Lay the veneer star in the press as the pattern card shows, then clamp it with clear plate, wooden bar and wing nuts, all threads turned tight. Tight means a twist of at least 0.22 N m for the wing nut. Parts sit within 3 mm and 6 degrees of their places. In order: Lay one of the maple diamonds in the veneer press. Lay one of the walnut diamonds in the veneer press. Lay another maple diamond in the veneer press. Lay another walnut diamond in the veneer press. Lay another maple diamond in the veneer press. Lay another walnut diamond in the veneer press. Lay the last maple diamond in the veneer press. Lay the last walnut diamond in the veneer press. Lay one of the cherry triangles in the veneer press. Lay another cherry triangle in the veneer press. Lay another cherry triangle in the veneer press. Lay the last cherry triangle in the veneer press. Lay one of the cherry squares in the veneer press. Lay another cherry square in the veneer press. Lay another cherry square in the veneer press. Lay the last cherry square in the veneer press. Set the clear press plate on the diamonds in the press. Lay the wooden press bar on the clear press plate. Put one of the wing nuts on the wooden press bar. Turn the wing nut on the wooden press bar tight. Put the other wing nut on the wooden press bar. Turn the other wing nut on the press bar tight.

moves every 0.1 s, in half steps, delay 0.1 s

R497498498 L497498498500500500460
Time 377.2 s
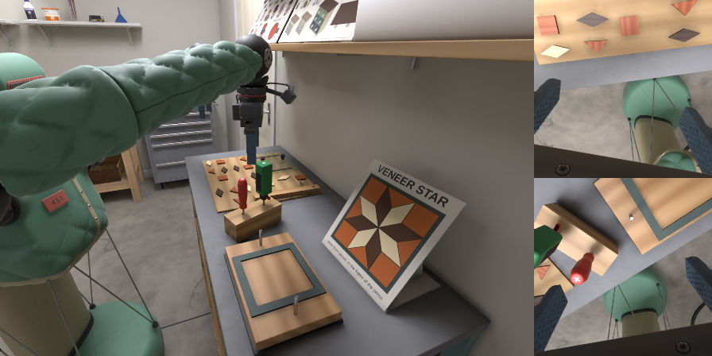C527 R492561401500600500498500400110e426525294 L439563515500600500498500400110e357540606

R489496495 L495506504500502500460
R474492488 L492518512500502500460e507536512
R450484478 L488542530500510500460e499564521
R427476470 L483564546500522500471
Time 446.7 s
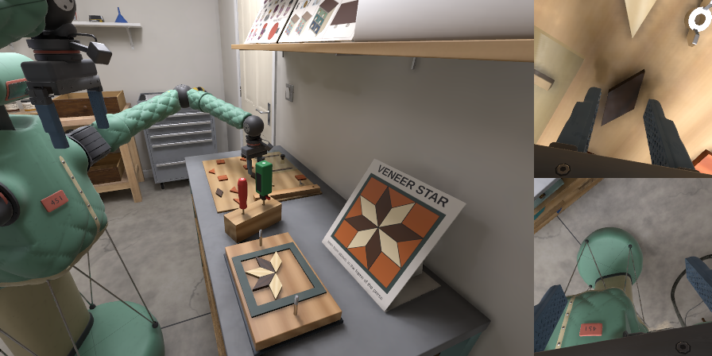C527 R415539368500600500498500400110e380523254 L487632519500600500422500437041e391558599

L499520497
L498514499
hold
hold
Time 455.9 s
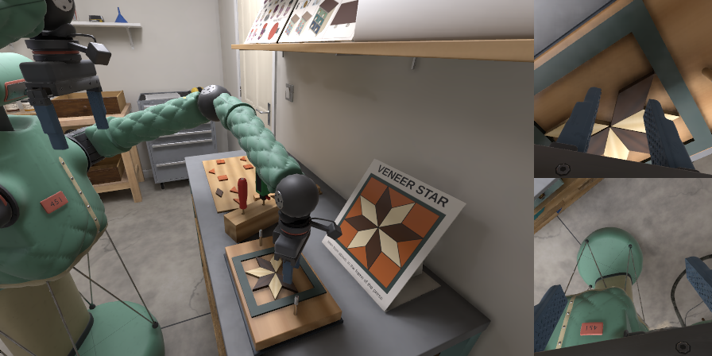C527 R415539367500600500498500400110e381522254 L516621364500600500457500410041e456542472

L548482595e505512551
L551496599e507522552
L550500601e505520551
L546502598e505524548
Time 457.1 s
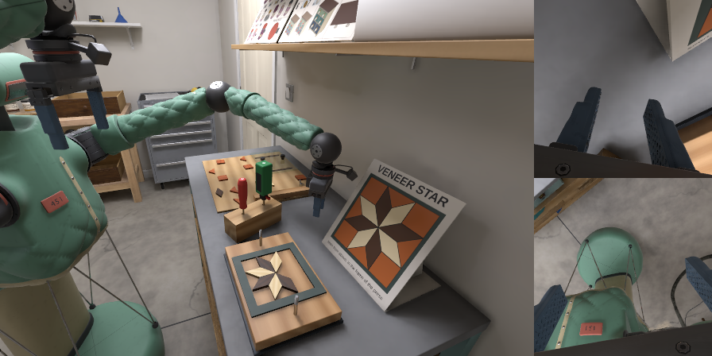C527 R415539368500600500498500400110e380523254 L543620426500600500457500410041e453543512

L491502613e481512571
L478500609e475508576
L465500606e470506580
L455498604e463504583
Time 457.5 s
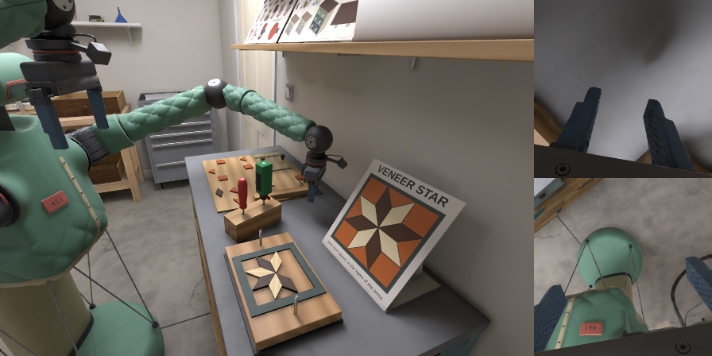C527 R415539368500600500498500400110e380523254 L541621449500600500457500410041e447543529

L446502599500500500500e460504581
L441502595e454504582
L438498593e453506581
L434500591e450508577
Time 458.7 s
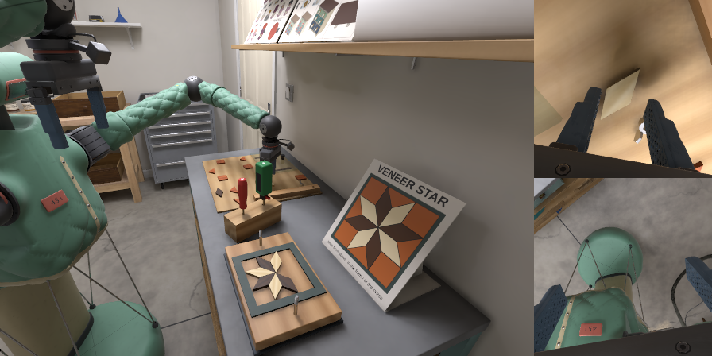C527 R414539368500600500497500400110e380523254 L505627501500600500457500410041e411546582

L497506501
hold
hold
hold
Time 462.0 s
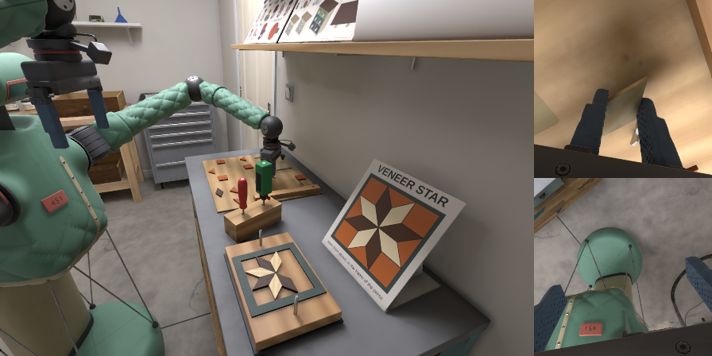C527 R414539368500600500497500400110e380523254 L507624499500600500461500408028e412546581

L557464422500484500500e570478421
L564478415500484500500e578486412
L565486413500484500500e578494408
L562488414501484498500e571496408
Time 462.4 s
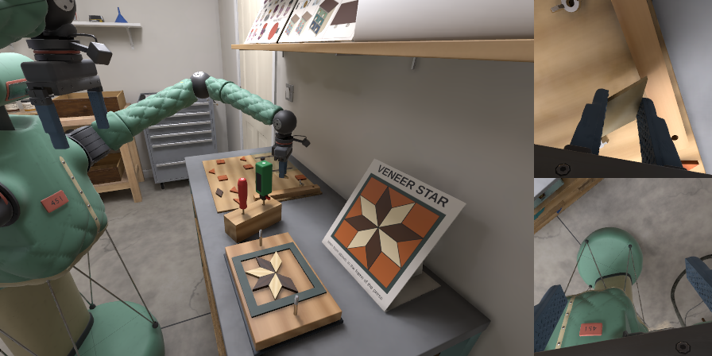C527 R415539368500600500498500400110e380523254 L519617483499600500471500404028e423540567

L561486416499484497500e568500406
L558486416499484497500e566504405
L561488413498484499500e566508397
L559490412501484498500e562510392
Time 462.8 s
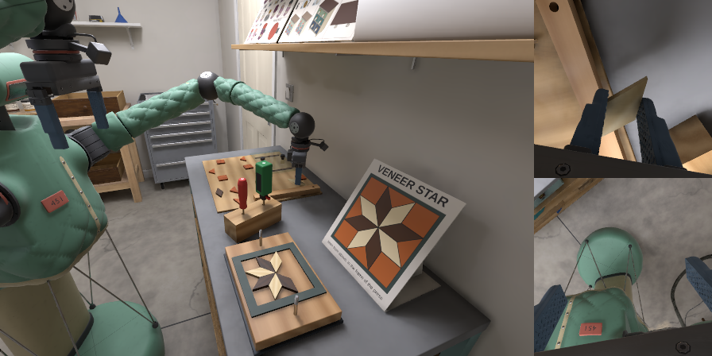C527 R414539368500600500498500400110e380523254 L532615465500600500483500401028e436538549

L553490410501484498500e556514394
L544486405499484497500e551514395
L525490405498484499500e542510401
L503496400498484499500
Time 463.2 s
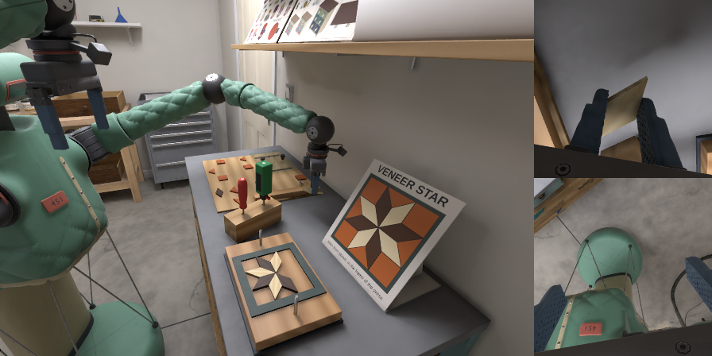C527 R415539367500600500498500400110e380523254 L543614445500600500495500400028e446538528

L483498397500484500500
L473500397501484498500e524506422
L468502398498486499500e521502423
L464502401498486499500e516502427
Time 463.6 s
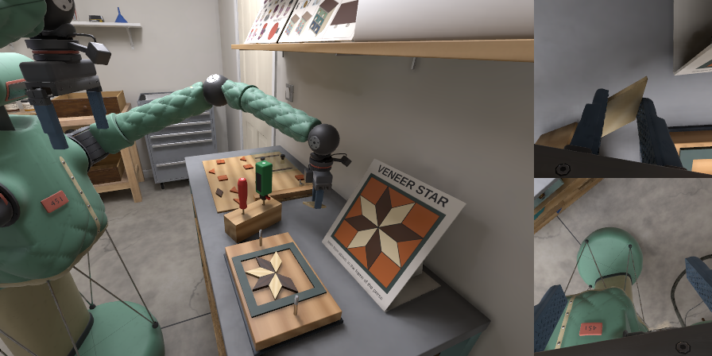C527 R415539367500600500498500400110e380523254 L540614423500600501506501400028e451538513

L462504404500484500500e516508427
L459504400500484500500e515506422
L458504402498484499500e513504420
L457504401498484499500e510506421
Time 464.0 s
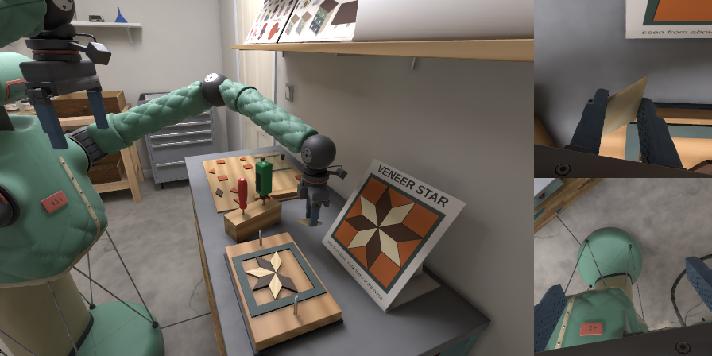C527 R415539367500600500498500400110e380522254 L532616399500600500519500402028e453535496

L456504403500484500500e511512419
L454506404500484500500e510514418
L456514405498486499500e509518420
L459522412498486499500e507522422
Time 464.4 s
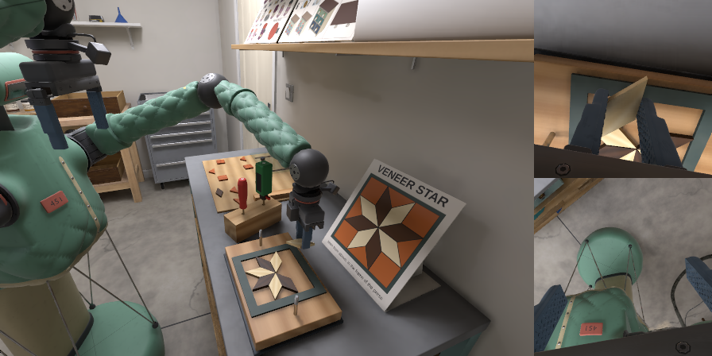C527 R415539367500600500498500400110e380522254 L524617381500600501529501404028e453534485

L466528431499490502500e508528432
L480528461
L491522485
L497508498498500499500
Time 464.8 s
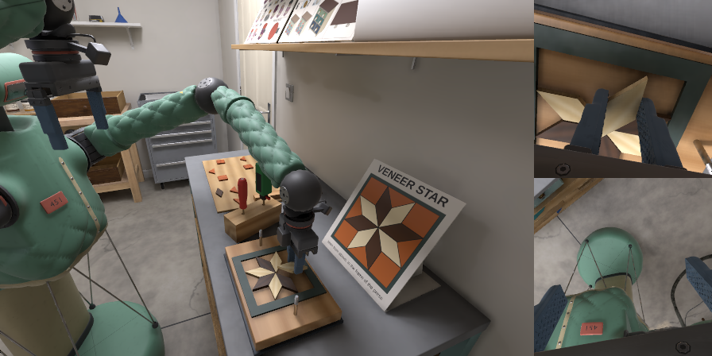C527 R415539367500600500498500400110e381522254 L518624368499600501534501406028e454536474

hold
hold
hold
hold
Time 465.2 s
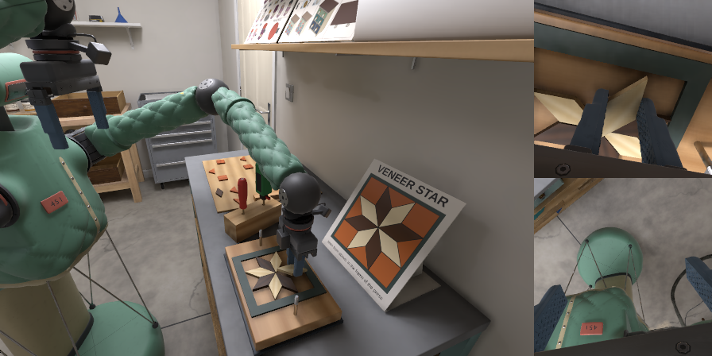C527 R414539368500600500498500400110e381522254 L518624368500600500534500406028e454537474

hold
L498496506
L498496506
hold
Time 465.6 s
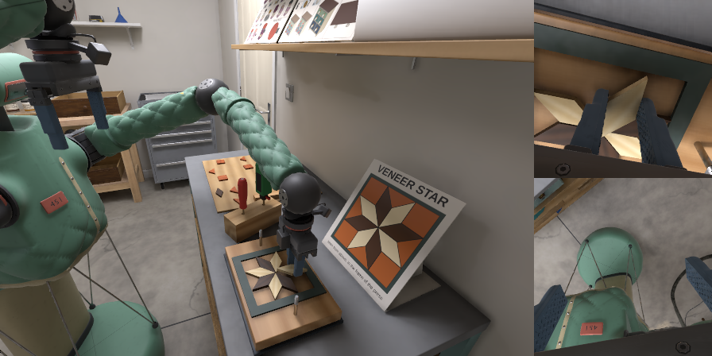C527 R415539367500600500497500400110e381522254 L518624368500600500534500406028e454537474

hold
hold
L498504503
L498510503
L498510503
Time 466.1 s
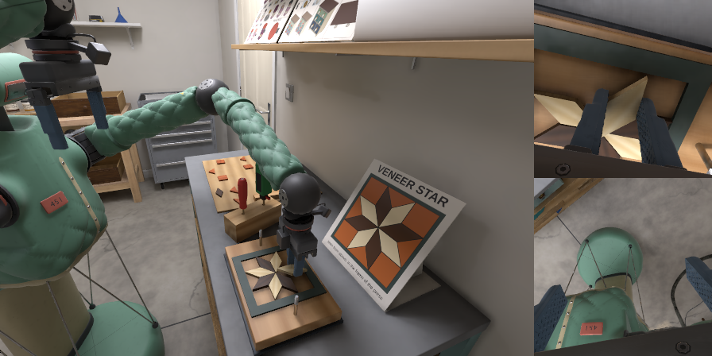C527 R414539367500600500498500400110e381522254 L518626368500600500534500406028e454538474

L496506502
L496502502
L496500500
hold
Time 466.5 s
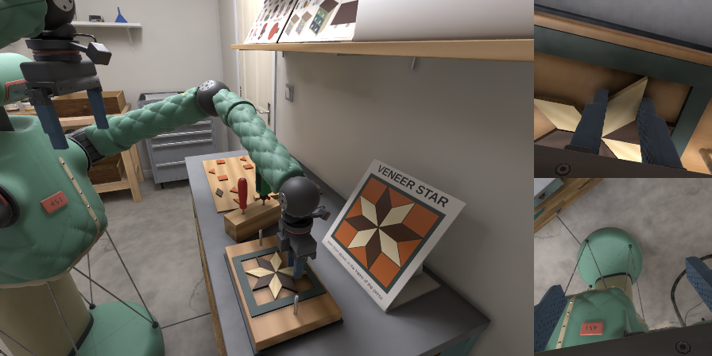C527 R415539367500600500498500400110e381522254 L518627368500600500534500406028e454538474

hold
L498500503
L498504503
L496504502
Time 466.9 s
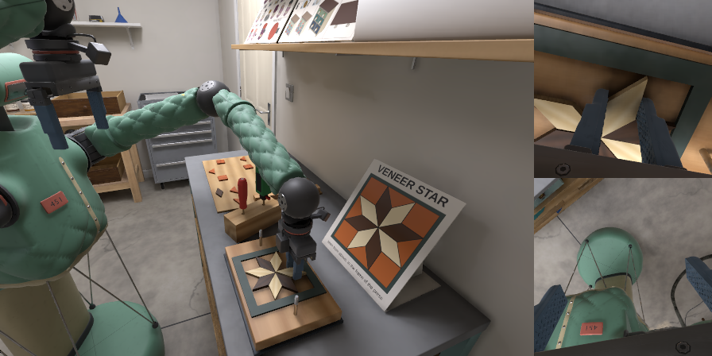C527 R415539367500600500498500400110e381522254 L518628368500600500534500406028e455538474

L497502501
hold
hold
L498500503500500500513
hold
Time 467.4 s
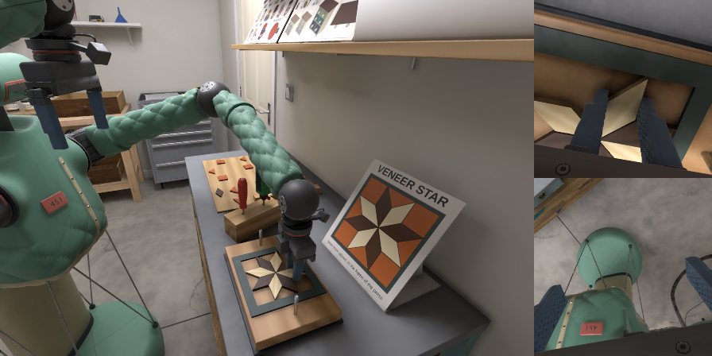C527 R414539367500600500498500400110e381522254 L518628368500600500534500406028e455539474

hold
hold
L499492502
L496478502501502498500
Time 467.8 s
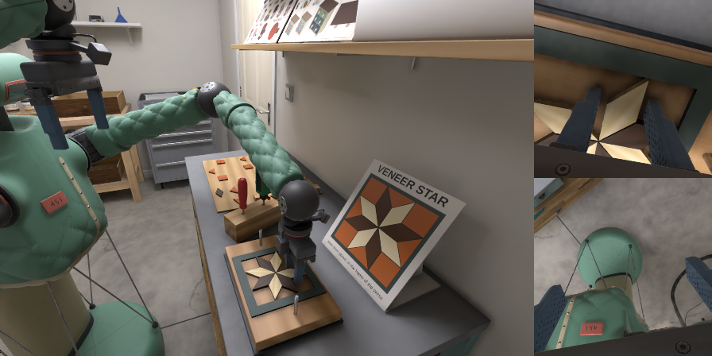C527 R415539367500600500498500400110e381522254 L518629368500600500534500406041e455539474

L490460505500504500500e497492493
L466446516500512500500e491474513
L440440530500520500500e487464539
L418452543500522500500e485466557
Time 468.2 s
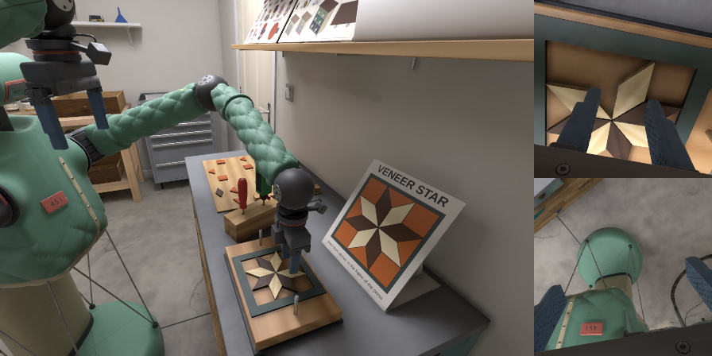C527 R415539367500600500498500400110e381522254 L511620371500600500526500404041e452531479

L404468550500524500500e485470564
L400484552500524500500e487476565
L396488555499526502500e486480567
L396492555499526502500e485486564
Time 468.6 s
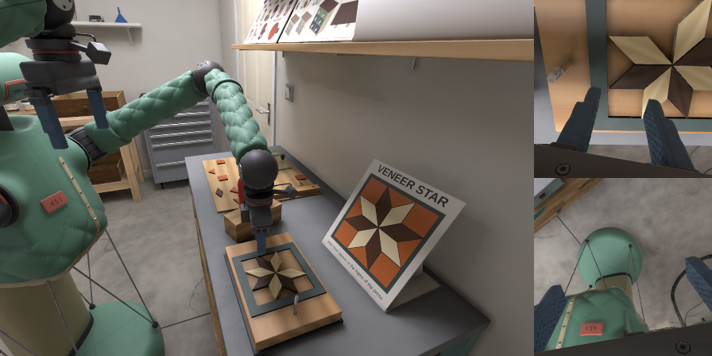C527 R414539368500600500498500400110e381522254 L494615380501600500511500401041e449525491

L396492555502524501500e484488561
L398494556502524501500e483488560
L399494557501524503500e483492560
L400498559501526503500e483498563
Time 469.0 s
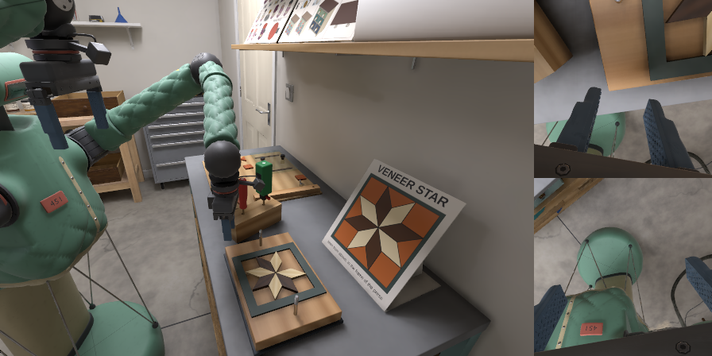C527 R414539367500600500498500400110e381523254 L470614393501600500491500400041e442518509

L404500564499526502500e482500565
L415510574500526500500e481506571
L433518586502524501500e482516576
L461520598501524503500e481528590
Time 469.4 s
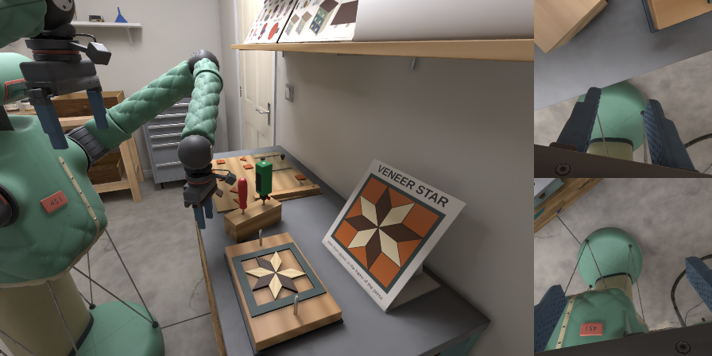C527 R414539368500600500498500400110e381523254 L455616405501600500475500403041e438517521

L486518607499524502500e474534600
L496516614500524500500e468540605
L498510615502524501500e461540606
L496506614502524501500e454536601
